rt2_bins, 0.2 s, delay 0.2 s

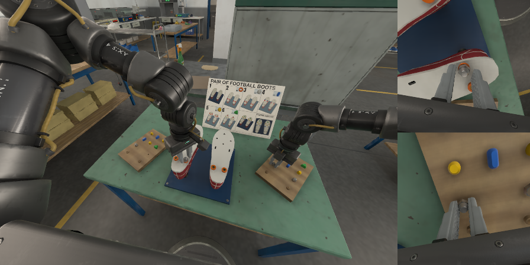R 532 -288 37, 0 0 -100, -64 -77 0, 15. L 407 110 177, 0 0 -100, -73 68 0, 25. Base. Camera 131 13 594, 70 12 -71, 16 -99 0

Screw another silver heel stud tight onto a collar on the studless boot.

0 125 134 149 128 128 140 255 136 148 135 128 128 151 197 128 128 128
